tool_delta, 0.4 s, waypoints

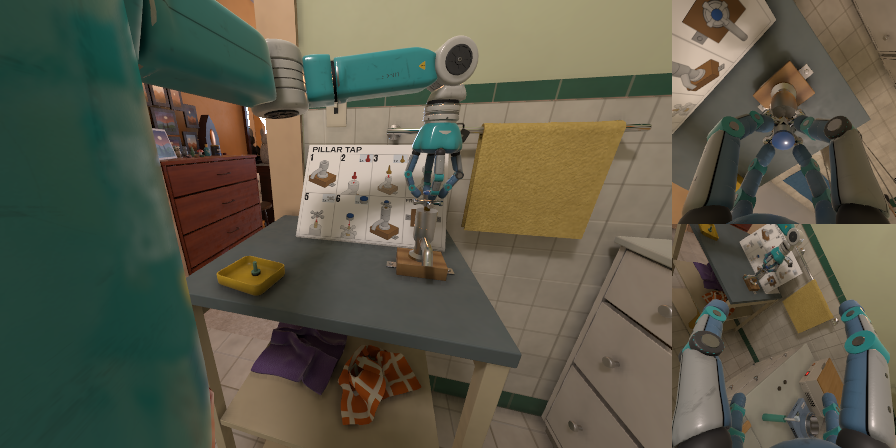R 452 -207 -201, -13 40 90, 97 -11 19, 126, tips 0 -73 123, 72 0 123, 0 72 123, -72 0 123. L 189 90 447, -1 100 0, 98 1 -18, 31, tips 0 22 123, 22 0 123, 0 -23 123, -22 0 123. Head 55 19. Camera 266, 0 33 94, 100 0 0

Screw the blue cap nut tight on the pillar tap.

R500500500 L500500500500500389499t500500500i500500500m500500500r500500500
